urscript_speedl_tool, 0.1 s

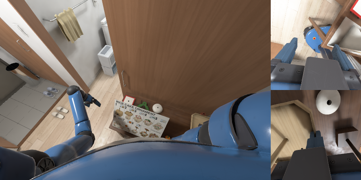R 530 859 106, 0 100 0, -36 0 -93, 3. L -344 774 330, 26 97 -3, 96 -26 -8, 94. Base. Camera 956, 0 85 52, 100 0 0

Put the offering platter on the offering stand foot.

speedl(in_tool([-0.029, 0.018, -0.001, 0.00, 0.00, 0.00]), a=5) # right
rq_move(254) # right
speedl(in_tool([0.000, 0.000, 0.000, 0.00, 0.00, 0.00]), a=5) # left
rq_move(0) # left
set_base([0.000, 0.000, 0.00])
